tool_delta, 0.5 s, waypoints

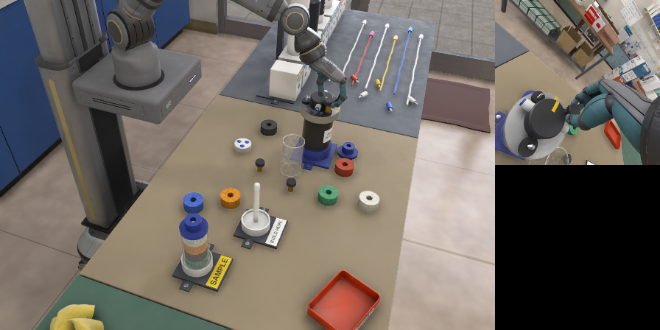R 210 630 963, -2 100 -1, 87 1 -49, 17, tips 13 25 104, 18 55 105, 3 55 105. Base. Camera 830, 1 66 75, 100 -1 0

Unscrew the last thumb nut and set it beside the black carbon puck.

R500501499499501380485t500512496i500492498m501494498 B500500500
